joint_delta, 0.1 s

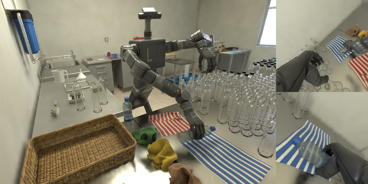R joints 79 20 -117 65 39 -48 95, 639 -168 52, 11 -3 -99, 96 -25 11, 47, tips 16 15 124, 21 78 125, 4 77 126, -12 78 121, -27 77 109. L joints 98 31 -83 104 67 -81 62, 503 54 363, 0 0 -100, -98 22 0, 45, tips 15 -17 124, 21 -77 125, 4 -77 125, -13 -77 121, -28 -79 110. Torso joints 363. Base. Camera 1023 -813 604, -77 52 -38, 57 82 -4

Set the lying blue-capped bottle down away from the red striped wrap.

R485478500421513568442485t498532492i500485498m501486496r500496500l500499500 L500501500501499500501500t500500500i500500500m500500500r500500500l500500500 B500500500
